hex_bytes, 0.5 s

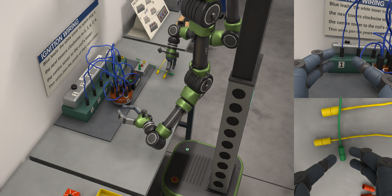R 138 1382 1739, 1 100 4, 38 -4 92, 20, tips 0 -19 146, 12 18 147, -12 18 147. L -123 1284 1289, -87 -16 47, 47 0 88, 28, tips 0 23 146, 12 -22 147, -12 -22 147. Base. Camera 1420, 0 68 73, 100 0 0

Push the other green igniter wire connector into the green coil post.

80E7F792A8057FD7C5D79800800800800800800800800800800800800800800800C86800800800800800800800800800800800800
